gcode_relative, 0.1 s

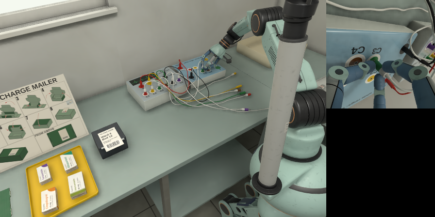R 607 -99 84, 19 65 -74, 23 70 68, 13, tips 0 -18 147, 13 4 145, -12 5 145. Base. Camera -297 667 785, 67 -35 -65, -51 -86 -6

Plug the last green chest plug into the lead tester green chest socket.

G91 G1 X0.7 Y0.7 Z3.0 A-4.6 B1.4 C-0.1 S19.2
